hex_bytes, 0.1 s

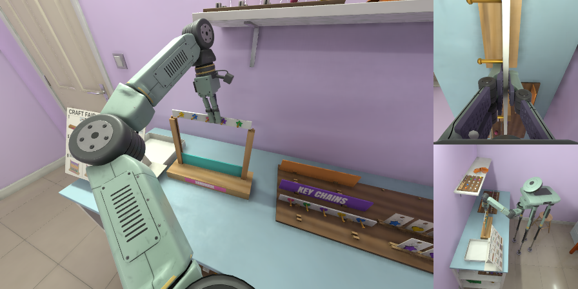R -4 233 493, 20 98 -6, 32 -1 95, 5. Base. Head 3 36. Camera 554, 0 59 81, 100 0 0

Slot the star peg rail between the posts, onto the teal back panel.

80980A82D800800800FFF800800800800800
